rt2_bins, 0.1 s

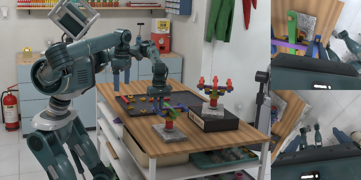R 378 -175 1143, 0 0 -100, 0 -100 0, 110. L 478 77 958, 1 0 -100, -79 -61 -1, 17. Base. Camera 885 -1493 1551, -31 91 -29, 95 33 2

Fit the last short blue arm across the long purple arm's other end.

0 128 128 128 128 128 128 0 128 128 128 128 128 128 180 128 128 128
